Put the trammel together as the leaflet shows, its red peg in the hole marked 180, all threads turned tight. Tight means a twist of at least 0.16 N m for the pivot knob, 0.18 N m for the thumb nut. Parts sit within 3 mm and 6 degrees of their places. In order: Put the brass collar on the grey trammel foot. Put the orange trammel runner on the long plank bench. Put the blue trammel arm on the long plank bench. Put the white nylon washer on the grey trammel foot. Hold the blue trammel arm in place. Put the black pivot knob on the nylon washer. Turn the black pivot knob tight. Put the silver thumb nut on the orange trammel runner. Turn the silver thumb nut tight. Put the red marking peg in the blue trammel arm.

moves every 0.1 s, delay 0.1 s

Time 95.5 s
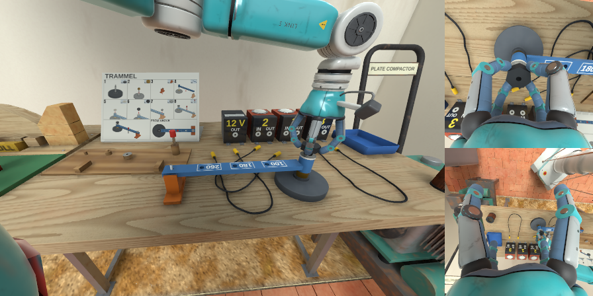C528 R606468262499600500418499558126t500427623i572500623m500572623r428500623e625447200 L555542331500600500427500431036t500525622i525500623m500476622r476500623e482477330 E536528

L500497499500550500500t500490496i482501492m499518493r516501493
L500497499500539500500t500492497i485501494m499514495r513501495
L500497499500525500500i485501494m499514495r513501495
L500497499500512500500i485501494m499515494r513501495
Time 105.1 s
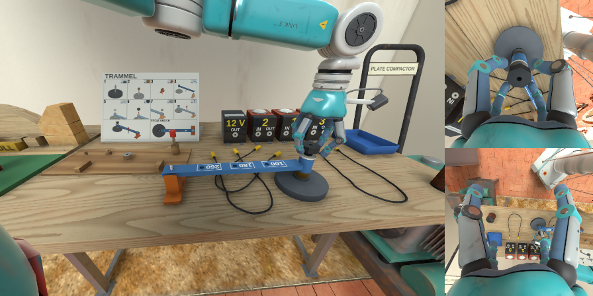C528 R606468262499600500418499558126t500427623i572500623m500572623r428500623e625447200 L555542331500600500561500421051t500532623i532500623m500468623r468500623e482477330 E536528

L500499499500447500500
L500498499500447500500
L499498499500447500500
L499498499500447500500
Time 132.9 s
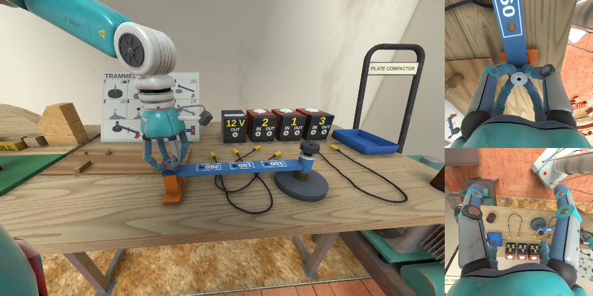C528 R606468262499600500418499558126t500427623i572500623m500572623r428500623e625447200 L472549324500600500550500414021t500516623i515500622m500482623r481500622e408462334 E536528

L498498499500556500500
L498498499500556500500
L498498499500556500500m501522487e503496500
L499498499500556501500t500485492m501522487
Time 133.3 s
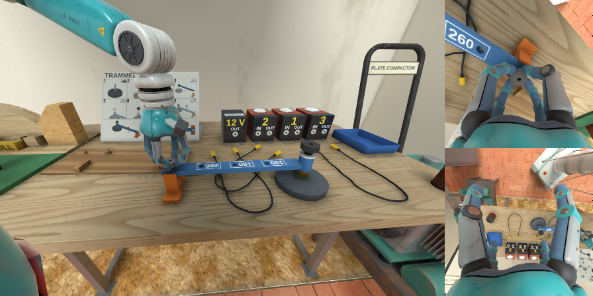C528 R606467262499600500418499558126t500427623i572500623m500572623r428500623e625446200 L472549324500600500471500404020t500516623i515500622m500482623r481500622e408461334 E536528

L499498499500556501500m501523487
L499498500500556500500t500487494i483500491m502519490r518500491
L500498500500556500500t500489495i487500493m502516492r515500493e502494501
L500498499500551500500m502516492
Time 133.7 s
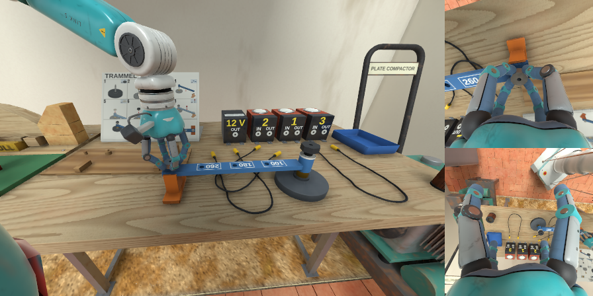C528 R606468262499600500418499558126t500427623i572500623m500572623r428500623e625446200 L472549324500600500410500456021t500516623i515500622m500482623r481500622e409460334 E536528

L501498499500540500500m502516492
L500498499500525500500m502516492
L500498499500511500500m502516492
Lm502516492
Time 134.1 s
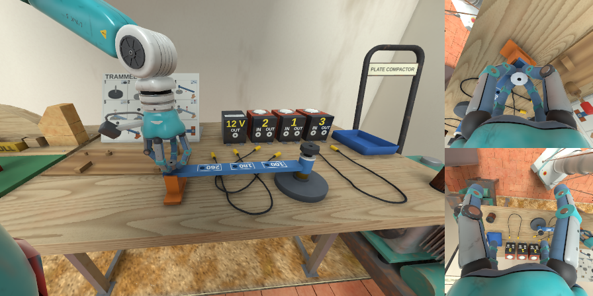C528 R606468262499600500418499558126t500427623i572500623m500572623r428500623e625447200 L472550324500600500400500505021t500516623i515500622m500482623r481500623e409460335 E536528

Lm502516492
Lm502516492
L500498500t500494497i493500497m501508496r508500496
L500498500501497499500t500501500i499500500m500501500r501500500
L500498500501494499500t500502500i501500500m500499500r499500500
L500499500500491500500t500502500i503500500m500498500r498500500
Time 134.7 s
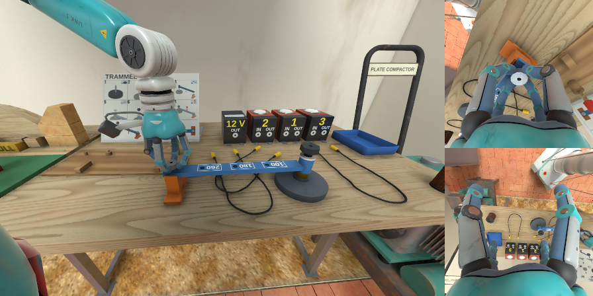C528 R606468262499600500418499558126t500427623i572500623m500572623r428500623e625447200 L472550324500600500400500503024t500518623i516500623m500481623r480500623e409460335 E536528

L500499501500483500500t500503500i503500500m500497500r497500500
L500499500500472500500t500507500i508500500m500493500r493500500
L500499499500461500500t500507500i508500500m500495500r495500500
L499499499500453500500t500504500r498500500e500501500
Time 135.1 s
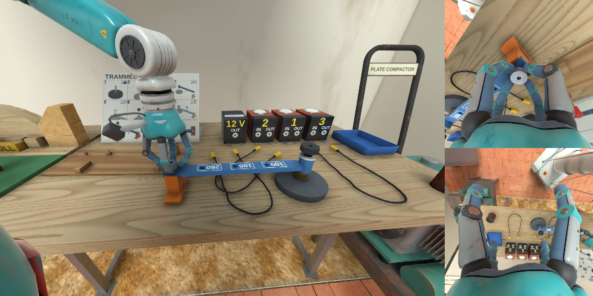C528 R606468262499600500418499558126t500427623i572500623m500572623r428500623e625447200 L472550325500600500404500471034t500524623i522500623m500476623r475500623e409461335 E536528

L499499500500448500500i503500500
L499499500500447500500
L499499500500446499500
L500499499500446499500e499500500
